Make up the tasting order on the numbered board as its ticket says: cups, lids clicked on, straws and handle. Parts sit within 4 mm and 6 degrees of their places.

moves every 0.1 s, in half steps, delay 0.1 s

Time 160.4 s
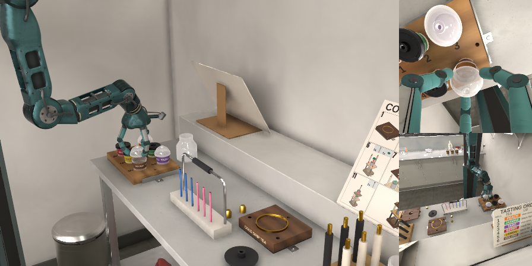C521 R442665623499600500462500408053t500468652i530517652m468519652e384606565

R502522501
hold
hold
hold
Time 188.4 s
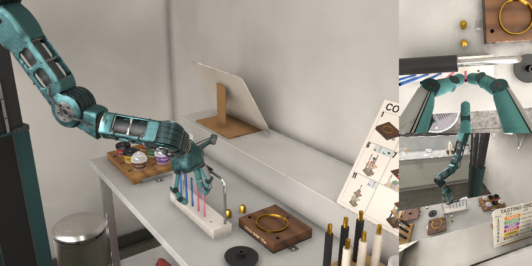C521 R496659537531594515496517402035t500490653i510506654m452528652e416594532

R495460502
R485468504
R463474514502494501500
R437478526502488501500
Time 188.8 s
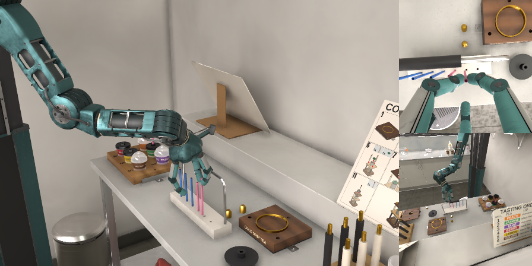C521 R494651538531594515496517401035t500490652i510506653m452528652e413595533

R412478543500482500500
R396476558500476500500
R395476570500472500500
R401478580499470502500
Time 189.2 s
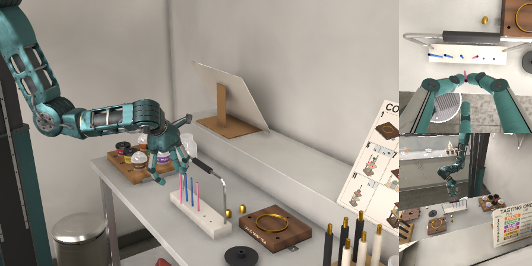C521 R477646546529594519509517402035t500490652i510506653m452528652e399602538

R410480590501468503500
R419480599502466501500
R429480606502464501500
R437480612501464503500
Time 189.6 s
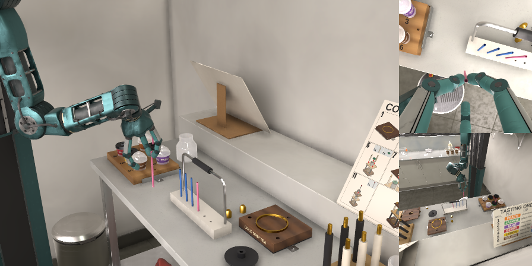C521 R456641566524594525531516407035t500490652i510506653m452528652e385606544

R445480618501466503500
R453480621502466501500
R458480624502466501500
R464480625502466501500
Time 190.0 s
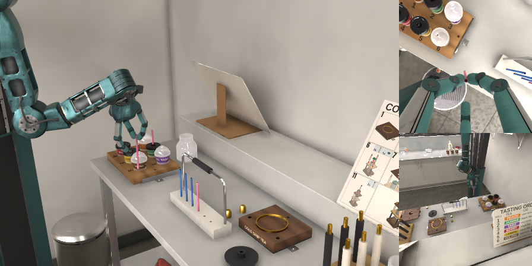C521 R444637591516594529554516418035t500490652i510506653m452528652e382606548

R468486626504468502500
R470494627504470502500
R472510622502474501500
R476526610502480501500
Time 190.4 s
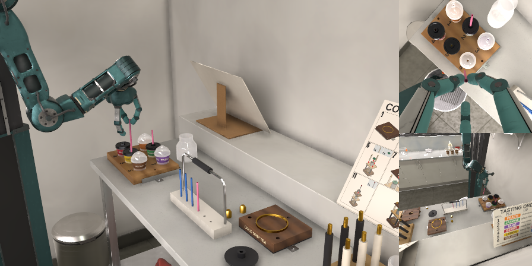C521 R436634618508594532572517433035t500490652i510506653m452528652e390604556

R481528584503486499500
R488522554503490499500
R496512527
hold
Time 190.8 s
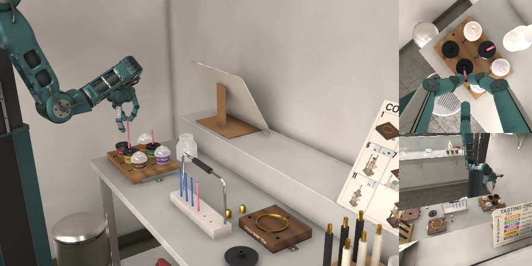C521 R431639636505594533579516441035t500490652i510506653m452528652e394602564

hold
hold
R503504503
R505508504
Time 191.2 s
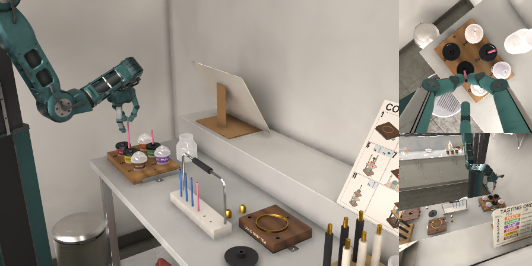C521 R431639637505594534580517442035t500490652i510506653m452528652e394602565

hold
hold
hold
R501502498
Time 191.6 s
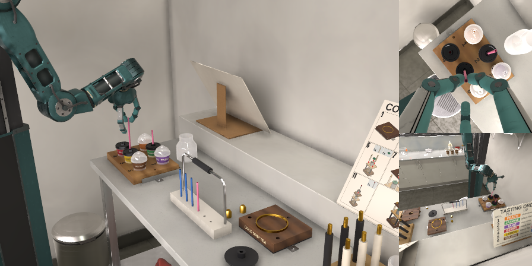C521 R432640637505594534580517442035t500490652i510506653m452528652e395602565

hold
R501506498
R500512500
R500524500
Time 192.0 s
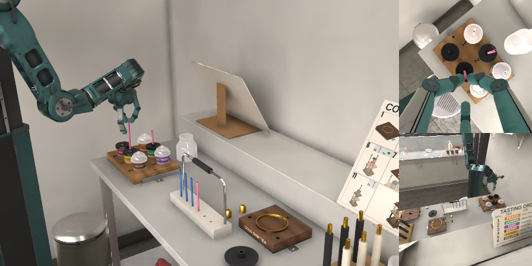C521 R432641637505594534580517442035t500490652i510506653m452528652e395602565

R498536499501500498500
R496550498502500496500
R496558500500500496500
R496550500500500496500
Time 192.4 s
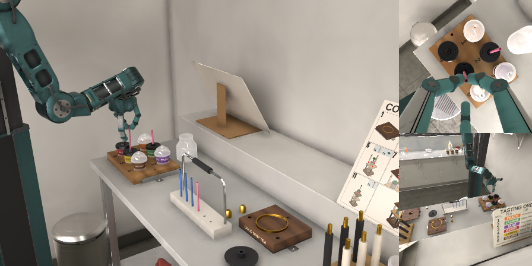C521 R432649637506594534580516442035t500490652i510506653m452528652e393602564

R496536500
R498518499
hold
R500500500
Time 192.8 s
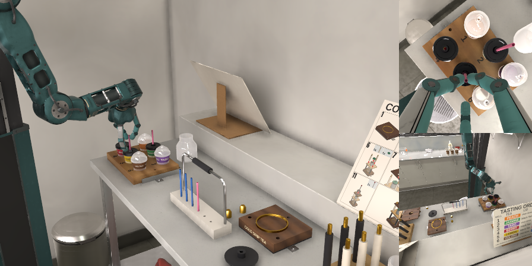C521 R431657637507594534580515442035t500490652i510506653m452528652e392603563

R500500500
Rt500497499i503501500
hold
Rt500497499
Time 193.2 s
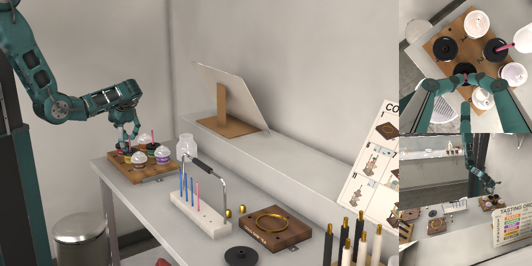C521 R431657637507594534580515442036t500490652i510506653m452528652e392603563

Rt500497499i503501500
Rt500495501
Ri503501500
hold
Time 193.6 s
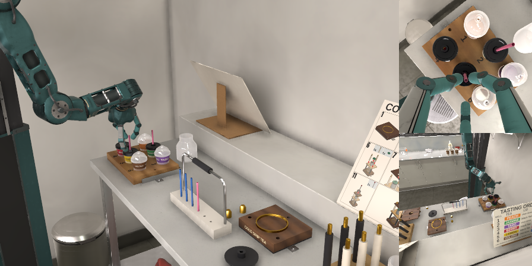C521 R431657637507594534580515442041t500485651i513508653m452528652e392603563

hold
hold
hold
R500484500
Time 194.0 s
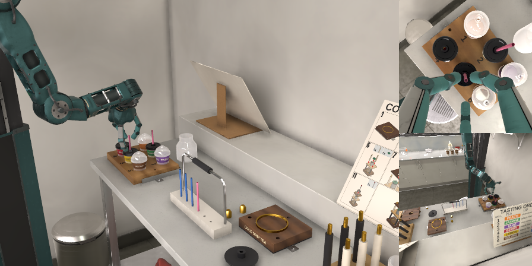C521 R431657637507594534580515442044t500483652i515509653m452528652e392603563

R501470498
R509472486500502500500i500500499
R519478469500506500500
R534480445500512500500
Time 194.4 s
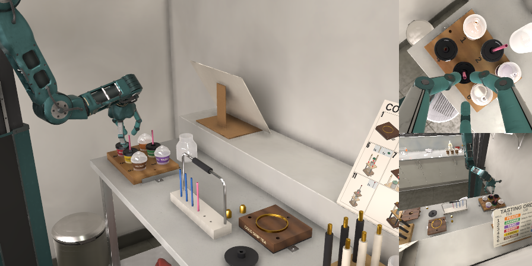C521 R432652636508594534580515441044t500482652i515509653m452528652e392603562

R549478423499520502500
R558478408499526502500
R563478401499530502500
R564478400500532500500
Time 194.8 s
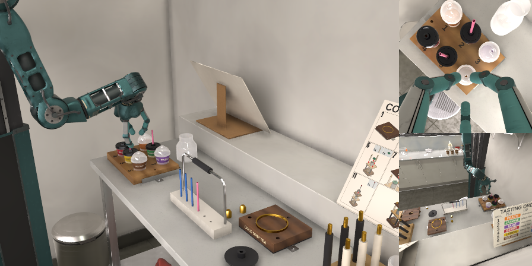C521 R442648620512594533571515431044t500482652i515509652m452528652e391604556

R567478399500534500500
R567480399499536502500
R567482399497536501500
R568484397497538501500
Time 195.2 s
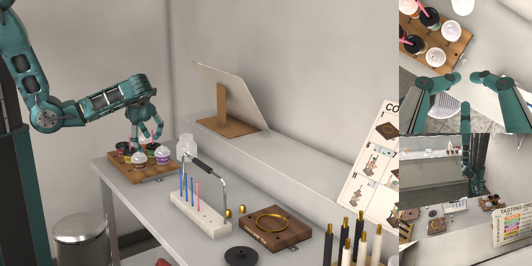C521 R456643598519594530551517416044t500482652i515509652m452528652e392604551

R568486397500538500500
R568492397500536500500
R568498397499536502500
R567506399499534502500
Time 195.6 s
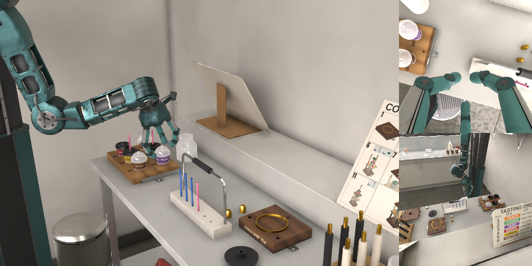C521 R471640575525594524526517405044t500482652i515509652m452528652e397603546

R566514400498530499500
R561526407498526499500
R552536421498522499500
R538536442498514499500
